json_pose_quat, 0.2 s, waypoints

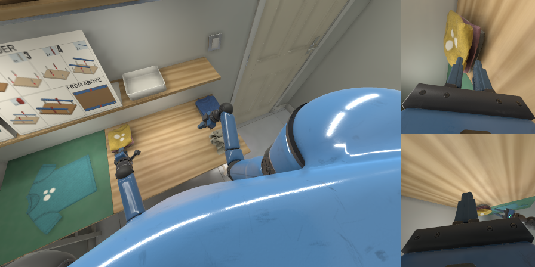R 513 -213 127, 26 56 -79, -91 42 0, 0. L 573 284 78, 85 15 -50, -49 -9 -87, 24. Base. Camera 91 -27 856, 45 -20 -87, -41 -91 0
{"right": {"position": [0.513, -0.213, 0.127], "rotation": [0.276, -0.508, 0.797, 0.175], "gripper": 0.000}, "left": {"position": [0.573, 0.284, 0.078], "rotation": [0.383, -0.665, 0.555, -0.320], "gripper": 0.024}, "base": [0.000, 0.000, 0.000]}

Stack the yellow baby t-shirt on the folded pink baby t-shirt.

{"left": {"position": [0.563, 0.282, 0.085], "rotation": [0.383, -0.666, 0.555, -0.320]}}
